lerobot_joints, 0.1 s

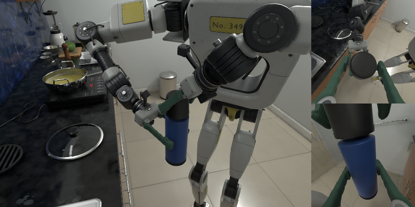R joints 93 57 -120 121 10 12 -122, 421 -76 178, 17 95 -26, 98 -17 0, 71. L joints 115 20 -89 104 -51 26 -108, 418 -81 312, -28 -61 -74, -91 41 0, 90. Torso joints 545. Camera 902 163 640, -71 -47 -52, -54 84 -3
{"right_j1.pos": 93.2, "right_j2.pos": 57.0, "right_j3.pos": -119.9, "right_j4.pos": 121.3, "right_j5.pos": 10.0, "right_j6.pos": 11.9, "right_j7.pos": -122.3, "right_grip.pos": 57, "left_j1.pos": 115.2, "left_j2.pos": 20.0, "left_j3.pos": -89.4, "left_j4.pos": 104.0, "left_j5.pos": -51.1, "left_j6.pos": 26.1, "left_j7.pos": -107.6, "left_grip.pos": 73, "t1.pos": 544.6}

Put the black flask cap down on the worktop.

{"right_j1.pos": 93.2, "right_j2.pos": 57.1, "right_j3.pos": -119.9, "right_j4.pos": 121.3, "right_j5.pos": 10.0, "right_j6.pos": 12.0, "right_j7.pos": -122.3, "right_grip.pos": 50, "left_j1.pos": 109.5, "left_j2.pos": 23.9, "left_j3.pos": -87.7, "left_j4.pos": 104.3, "left_j5.pos": -45.9, "left_j6.pos": 27.6, "left_j7.pos": -110.2, "left_grip.pos": 73, "t1.pos": 544.7}
